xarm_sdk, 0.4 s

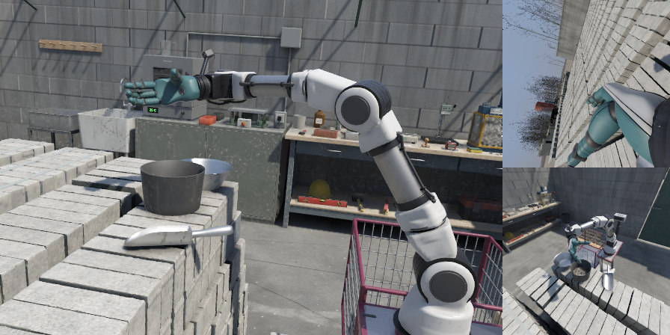R 309 -802 1420, 98 -5 19, 2 -93 -38, 96, tips 15 -12 123, 21 104 125, 4 106 125, -12 107 122. Camera 1179 -399 1481, -95 -17 -26, -20 98 7
arm.set_servo_cartesian([308.9, -801.6, 1419.6, -63.5, -65.1, -117.3])
arm.set_gripper_position(850)
arm.move_thumb(15.0, -12.1, 123.0)
arm.move_index(20.9, 104.4, 124.7)
arm.move_middle(4.2, 106.2, 125.4)
arm.move_ring(-12.3, 106.7, 121.7)

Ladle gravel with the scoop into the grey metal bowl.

arm.set_servo_cartesian([325.4, -789.0, 1405.7, -62.5, -78.6, -109.7])
arm.move_thumb(14.9, -12.3, 123.1)
arm.move_index(20.9, 106.0, 124.0)
arm.move_middle(4.2, 106.4, 125.3)
arm.move_ring(-12.3, 106.7, 121.5)
